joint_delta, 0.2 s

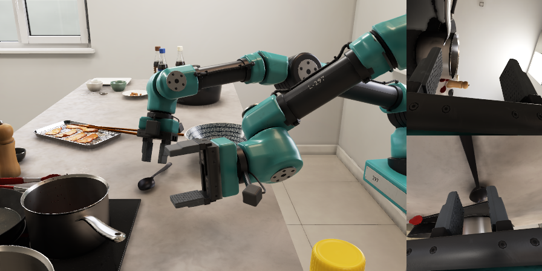R joints -13 72 28 0 69 127, 878 -52 57, 19 38 -91, -90 44 0, 34. L joints -4 44 88 21 -45 48, 848 287 164, 98 18 -4, 6 -10 99, 80. Camera 894 869 445, -15 -93 -34, -99 16 0

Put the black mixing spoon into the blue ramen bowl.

R500500510500489500500
